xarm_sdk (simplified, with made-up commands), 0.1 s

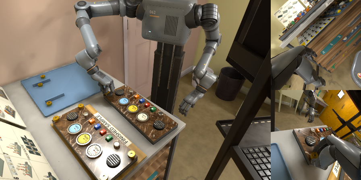R 495 -169 928, 1 -2 -100, -9 100 -2, 18, tips 16 30 123, 25 65 124, 6 62 124, -14 42 56. L 252 251 782, 0 0 -100, -87 50 0, 80, tips 17 2 123, 28 -94 124, 6 -95 125, -17 -96 121. Base. Camera 1131 314 1533, -72 -35 -60, -44 90 1
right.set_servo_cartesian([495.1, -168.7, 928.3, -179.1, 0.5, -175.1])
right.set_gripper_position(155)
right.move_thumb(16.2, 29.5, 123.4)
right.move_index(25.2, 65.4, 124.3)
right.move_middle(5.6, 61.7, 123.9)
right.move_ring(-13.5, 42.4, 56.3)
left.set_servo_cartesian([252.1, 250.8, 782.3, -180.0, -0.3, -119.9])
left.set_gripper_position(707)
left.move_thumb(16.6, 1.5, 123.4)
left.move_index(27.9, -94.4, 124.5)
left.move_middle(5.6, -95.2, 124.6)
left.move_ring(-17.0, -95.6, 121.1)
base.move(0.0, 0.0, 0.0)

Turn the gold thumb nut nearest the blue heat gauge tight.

right.set_servo_cartesian([492.4, -168.4, 928.2, -179.4, 0.9, -193.6])
right.set_gripper_position(24)
right.move_thumb(20.2, 52.5, 115.4)
right.move_index(24.2, 53.4, 120.3)
right.move_middle(5.6, 52.7, 119.9)
right.move_ring(-13.4, 42.1, 56.5)
left.set_servo_cartesian([251.9, 250.8, 782.2, -179.9, -0.3, -119.9])
left.set_gripper_position(711)
left.move_thumb(16.2, 1.4, 123.5)
left.move_middle(5.6, -94.5, 124.6)
left.move_ring(-16.5, -95.5, 121.1)
